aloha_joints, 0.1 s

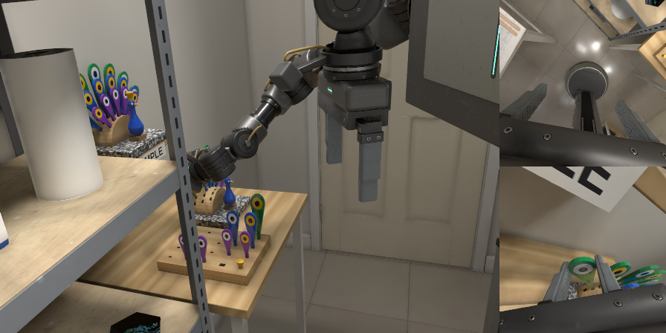R joints 48 47 -86 79 12 -78 -121, 626 -528 179, 55 -72 -43, -36 -66 66, 38. L joints 120 21 -100 138 -70 19 -153, 361 139 440, 0 0 -100, 0 -100 0, 110. Torso joints 906. Base. Camera 540 624 663, -10 -92 -38, -99 14 -8
[2.087, 0.374, -1.744, 2.401, -1.224, 0.336, -2.667, 1.00, 0.842, 0.815, -1.498, 1.377, 0.210, -1.358, -2.106, 0.35, 0.906, 0.000, 0.000, 0.000]

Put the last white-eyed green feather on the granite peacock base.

[2.087, 0.374, -1.744, 2.402, -1.224, 0.336, -2.665, 1.00, 0.838, 0.816, -1.488, 1.378, 0.203, -1.356, -2.109, 0.26, 0.906, 0.000, 0.000, 0.000]
